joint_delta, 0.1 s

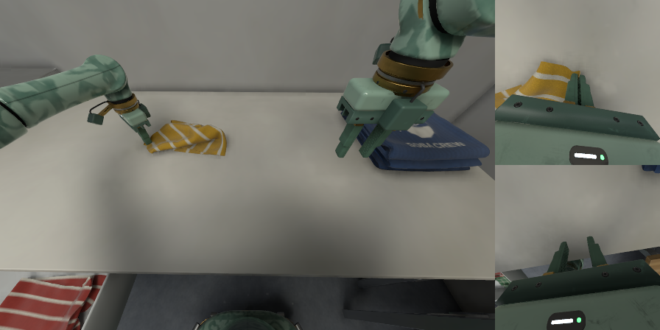R joints 140 49 -101 119 153 -113 -75, 446 -200 975, -2 0 -100, 1 -100 0, 36. L joints 107 41 -94 62 125 -105 12, 657 348 814, -1 0 -100, 67 74 -1, 2. Torso joints 168. Base. Head 0 50. Camera 225 0 1194, 64 0 -77, 0 -100 0

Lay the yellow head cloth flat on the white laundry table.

R501501500501501500500500 L516507502514514478504501 B500500500 E499500
